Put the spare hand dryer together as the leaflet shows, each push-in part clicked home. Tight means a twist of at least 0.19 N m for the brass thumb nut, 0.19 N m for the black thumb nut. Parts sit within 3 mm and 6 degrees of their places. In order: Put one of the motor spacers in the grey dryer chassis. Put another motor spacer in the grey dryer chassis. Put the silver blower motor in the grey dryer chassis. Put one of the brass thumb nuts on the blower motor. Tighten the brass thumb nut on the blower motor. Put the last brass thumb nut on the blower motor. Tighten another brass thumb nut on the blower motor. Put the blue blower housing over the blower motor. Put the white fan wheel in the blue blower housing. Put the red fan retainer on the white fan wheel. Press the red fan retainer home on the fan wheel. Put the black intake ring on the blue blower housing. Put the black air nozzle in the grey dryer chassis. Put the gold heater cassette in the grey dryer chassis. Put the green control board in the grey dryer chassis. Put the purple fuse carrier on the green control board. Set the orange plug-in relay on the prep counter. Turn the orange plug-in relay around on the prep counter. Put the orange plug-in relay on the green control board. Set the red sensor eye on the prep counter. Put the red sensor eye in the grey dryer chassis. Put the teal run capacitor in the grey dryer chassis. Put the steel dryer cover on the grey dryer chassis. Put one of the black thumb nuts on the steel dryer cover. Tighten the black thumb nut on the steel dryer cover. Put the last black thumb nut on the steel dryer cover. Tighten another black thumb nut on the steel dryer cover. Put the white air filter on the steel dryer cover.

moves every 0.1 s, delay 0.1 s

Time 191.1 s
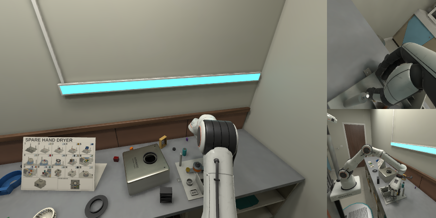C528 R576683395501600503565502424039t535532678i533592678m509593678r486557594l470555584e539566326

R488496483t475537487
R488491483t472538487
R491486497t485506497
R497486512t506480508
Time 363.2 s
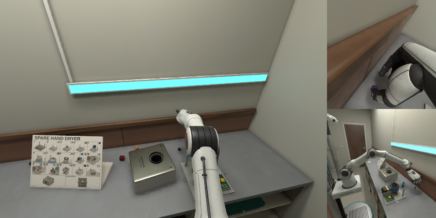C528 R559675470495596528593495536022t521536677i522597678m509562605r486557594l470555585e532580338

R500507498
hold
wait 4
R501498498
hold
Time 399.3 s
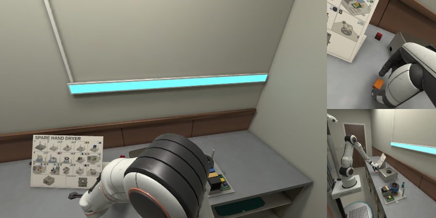C528 R435683356487599511517492598022t521537676i522598678m509562604r486557593l470556583e502546281

Rl500499501
hold
R501495500
R501488500
R501483500
R501481500
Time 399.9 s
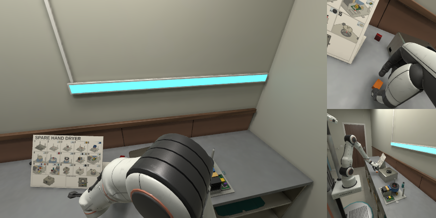C528 R435680356487599511517492598022t521536676i522597678m509562605r486557594l469555585e505545280

R501485500
hold
hold
hold
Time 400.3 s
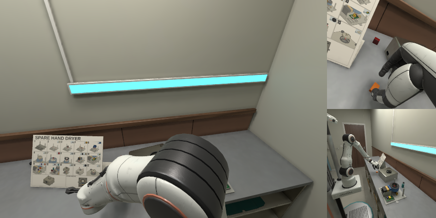C528 R435675356487599511517492598022t521536676i522597678m509562605r486557594l469555585e507544278

hold
R501497500500505500500
R501495499501511499500
R500497499501514499500
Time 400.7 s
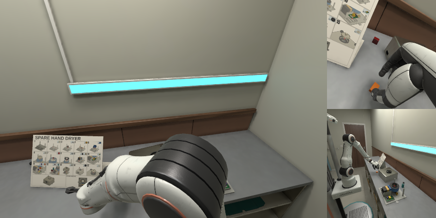C528 R435675356487599511521492597022t521536676i522597678m509562605r486557594l469555585e507544278

R499500500501517499500
R499502500502518498500
R500502500502518498500
R500501500502517499500
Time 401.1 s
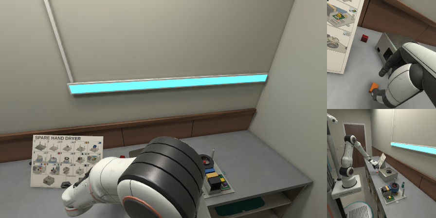C528 R435675356493598516547489588022t522536676i522597678m509562605r486557594l469555585e497548281

R500501500503518499500
R500501500503518499500
R499502500503518500500
R499502500503518500500
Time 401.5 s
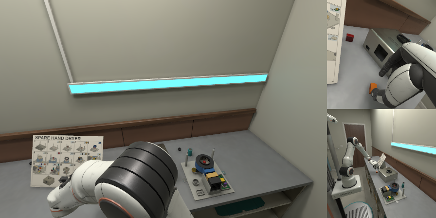C528 R435675356499598521566485573022t522536676i522597678m509562605r486557594l469555585e490551283

R500502500503517500500
R500501500504517501500
R500501500504517501500
R500502499504517501500
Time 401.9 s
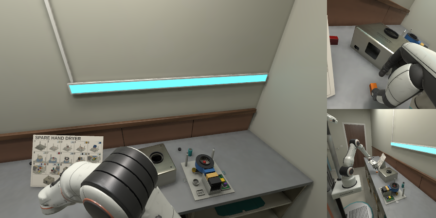C528 R435676357505596526585482549022t522536676i522597678m509562605r486557594l469555585e480559287

R500502500505517501500
R500502500505517501500
R500502500505517502500
R500501500505517502500
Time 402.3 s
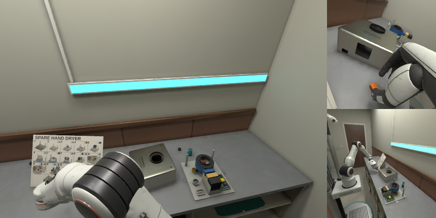C528 R435677357511594531595481523022t522536676i522597678m509562605r486557594l469555585e474565290

R500501500505517502500
R500502500506517503500
R501502500506516503500
R501501499506516503500
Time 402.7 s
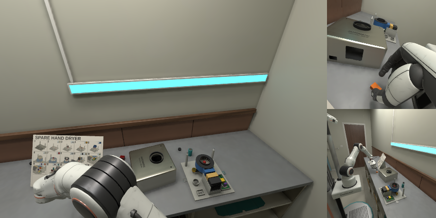C528 R435678357516592536599484495022t522536676i522597678m509562605r486557594l469555585e470571294

R500501500507516503500
R500502500507516504500
R500502500507516504500
R500501499507516504500
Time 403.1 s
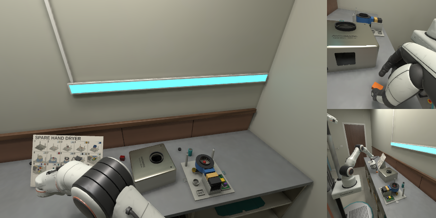C528 R435679357521589540596489473022t522536676i522597678m509562605r486557594l469555585e468575296

R500502499507515504500
R501505500505511503500
R501507500503507502500
R501505499
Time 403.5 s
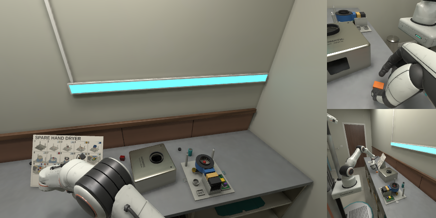C528 R434680357526586544587498452022t522536676i522597678m509562605r486557594l469555585e466578299

R501500499501501501500
R501498499
hold
hold
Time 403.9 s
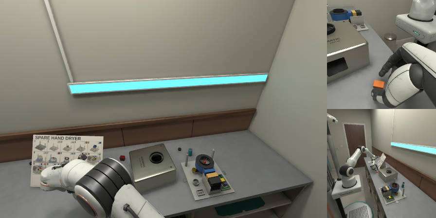C528 R435682357527585544586500448022t522536676i522597678m509562605r486557594l469555585e466579300

hold
R506505497500499501500
R510511494501498502500
R508513495502499502500
R504513497
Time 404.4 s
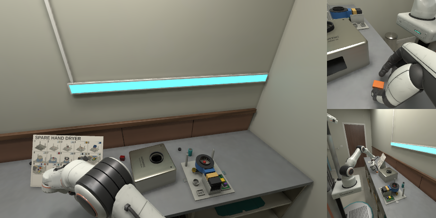C528 R437685356525585546587502450022t522536676i522597678m509562605r486557594l469555585e467577299

R502511499
R501508499
R501503499
Ri499500500
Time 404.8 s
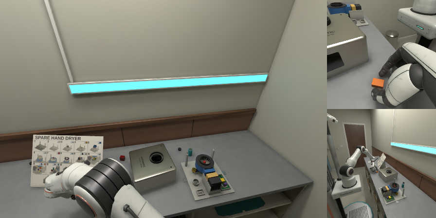C528 R437689356525585547586502450022t522536676i522597678m509562605r486557594l469555585e466579299

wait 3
R501500499
Ri498501500
hold
hold
R501500499t500504500i500496500
hold
Ri500495500
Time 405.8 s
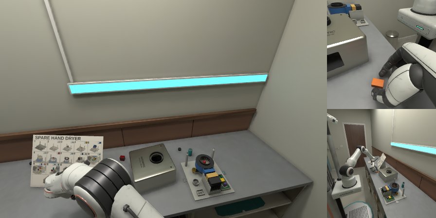C528 R437689356525585546587502450018t522539676i522596678m509562605r486557594l469555585e466579299

R501500500t500503501i500495500
Ri500495500
Rt500504500i500494500
Rt499506500i500494500
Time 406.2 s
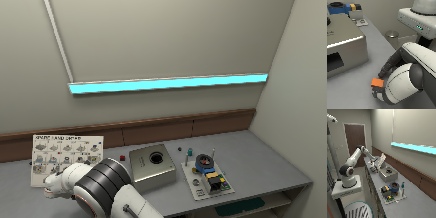C528 R437689356525585546587502450014t522542677i522592678m509562605r486557594l469555585e466579299

Ri500493500
Rt500505500i501493500
Rt500501499i500497499
Rt500506498i500494498m500500499r500500499l501500499
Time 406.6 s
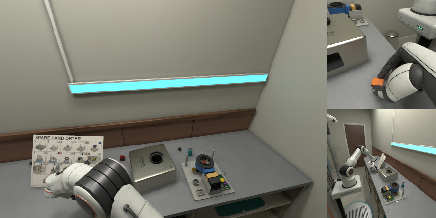C528 R437689356525585546586502450007t521546677i522587679m509562605r486557594l469555585e466579299

Rt501511497i501489496m500499495r500500496l501501496
Rt501514496i502487496
Rm500500495r500500496l501501496
Rm500500495r500500496l501501496
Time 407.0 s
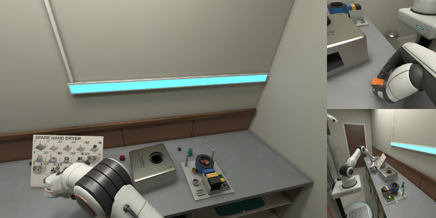C528 R437689356525585546587502450005t522547676i522585678m509562601r486557590l470556581e466579299

Ri502487496r500500496
Rm500500496r500501496l500501497
Rm500500496r500501496l500501497
hold
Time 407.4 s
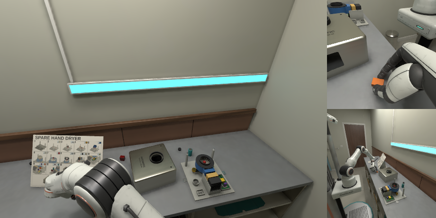C528 R437689356524585546586502450005t522548676i522585678m509562596r486557585l470558576e466579299

R501496500m500500496r499501496l500501497
R501490500
R501483499500498499500t500509498i501491498m500501497r499502498l500501498
R501478499499495497500t500505499i501494499r500502499
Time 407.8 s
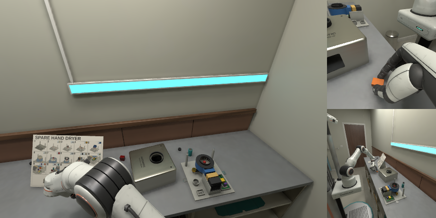C528 R437687356524585546587502450005t522548676i522586678m509562591r486558581l469559573e467578299

R501481499499491495500t500506498i501493498m500501500r500502500l500500501
R501490499499488492500t501508498i501492497l500500501
R501497498499486490500t501510498i501491497m500501500r500501499
R500499498499485490500t501511497i501490497m500500499l501500499
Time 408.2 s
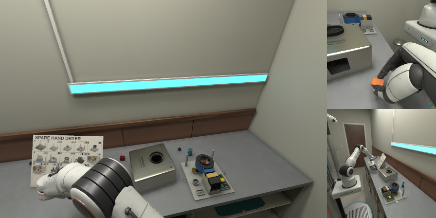C528 R437680356525584548593493464006t521547677i522586678m509564591r486560581l469559573e467575296

R500499498499485490500t501512497i502488497
R501499498499485490500t501513496i502487496m500500499
R501499498499486490500
R500499498498486489500r499501499
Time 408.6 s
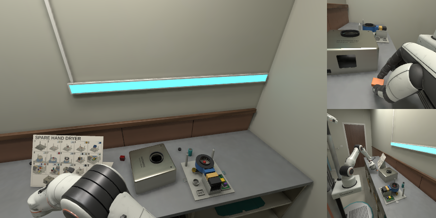C528 R437680355525582552597478487006t522548677i522586678m509564590r486561580l469559572e465575292

R500499498498486489500
R501500498499485489500
R501499499499485489500
R501499499498486489500
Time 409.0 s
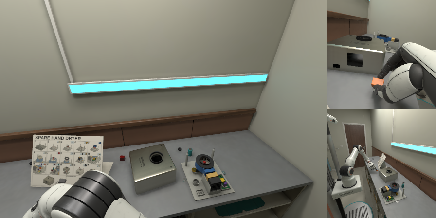C528 R437680355527579555592462510006t522547677i522585678m509564589r485561579l469559572e464576288

R500499498498486489500
R500499498498486489500
R500499498498486489500
R501499499498487489500
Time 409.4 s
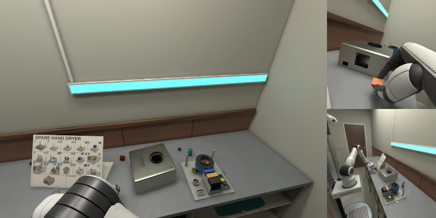C528 R436680355528576558578446533006t522547677i522585678m509564589r485561579l469559572e463574284

R501499498498487489500
R501499498498486489500
R501499498498487488500
R501499499498487488500
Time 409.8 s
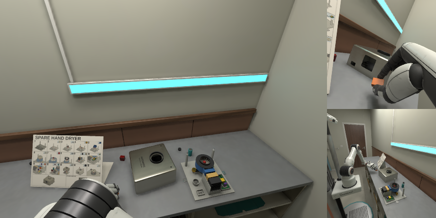C528 R436679354529574561561437548006t522547677i522585678m509564589r485561579l469559572e464573281

R500499499498487488500
R501499498498487488500
R501499498499490491500
hold
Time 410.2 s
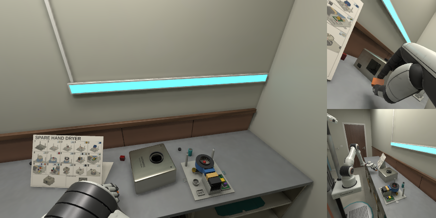C528 R436679354530571564538430560006t522547677i522585678m509564589r485561579l469559572e464571279

hold
R501500500500500500500t501511497i502489497
Rt501507498i501493498
R501499500499497497500t501506499i501494499m500500501r500500501l500500501
R501499499498492492500m500499502r500499502
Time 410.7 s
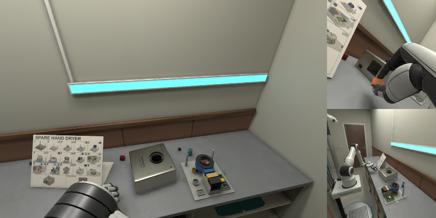C528 R436679354530570565535429561006t522547677i522586678m509564589r485561579l469559572e465571279

R501499499498489489500t500507498l501499502
R500499498497487488500t500508498i501491497l501499500
R500499498497487487500t500509498i501490497m500501499r500501499l501500499
R501499499497488487500t501510497i501489496
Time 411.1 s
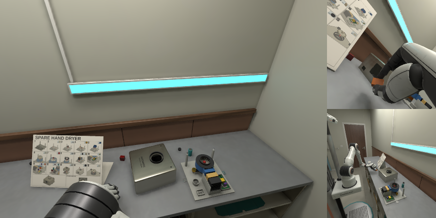C528 R436679354530568567511428568006t522547677i522586679m510563591r486560581l469558574e467568277

R501499499497488487500t501512496i502488496r500501498
R502499499497488487500t501514496i502488496m500500499
R501499499497488487500
R500499499497488487500
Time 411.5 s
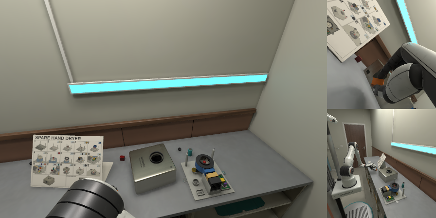C528 R436678354532565569486431571006t522547676i522585678m510564590r486561580l469559573e469566276

R501499499497489487500t501513496i502487496
R501499499497489487500
R501499498497489487500
R501499498497489487500
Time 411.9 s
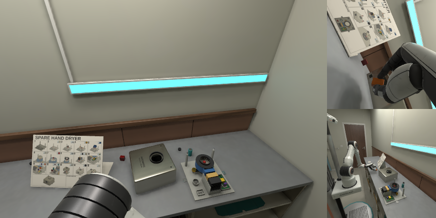C528 R435678353533561572460440569006t522548676i522585678m510564589r486561580l469559572e473562276

R500499499497489487500
R500499499496489487500
R501499499496489486500
R501499499497489486500
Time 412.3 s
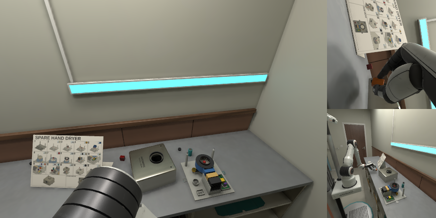C528 R435678353533558575438454563006t522548676i523585678m510564589r486561580l469559572e478558276

R501499499497490486500
R501499499496490486500
R500501499496490486500
R501506499496491486500
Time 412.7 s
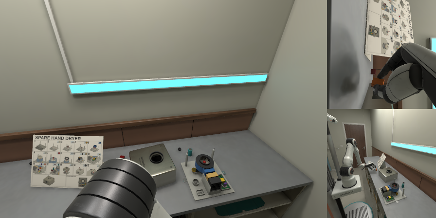C528 R435678353533554577420473553006t522548676i523585678m510564589r486561580l469559572e484554277

R501512499497492488500
R501516499498495494500
R501514499
R501507500499500500500t501509498i501491498l500501500
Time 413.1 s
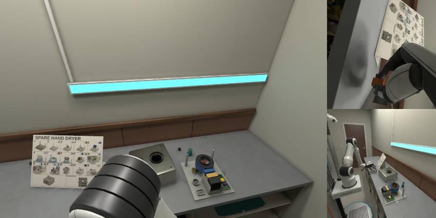C528 R435683353534551579411490544006t522548676i523585678m510564589r486561580l469559572e484554278

Rt501507498i501492498
Rt500505499i500494498m500500501r499500500l501500501
Rm500500502r500499501
R500501502500501500500r500499502l501499502
